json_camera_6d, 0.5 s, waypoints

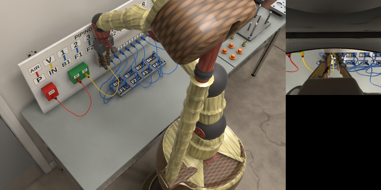R -191 -163 1466, -3 56 83, 70 -58 42, 15. Base. Camera 1287, 2 -56 -83
{"arm": {"position": [-0.191, -0.163, 1.466], "rotation": [-0.716, -0.589, 0.373, 0.697, -0.583, 0.418], "gripper": 0.015}, "base": [0.000, 0.000, 0.000]}

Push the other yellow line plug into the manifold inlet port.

{"arm": {"position": [-0.187, -0.167, 1.455], "rotation": [-0.716, -0.590, 0.373, 0.697, -0.583, 0.417], "gripper": 0.023}, "base": [0.000, 0.000, 0.000]}
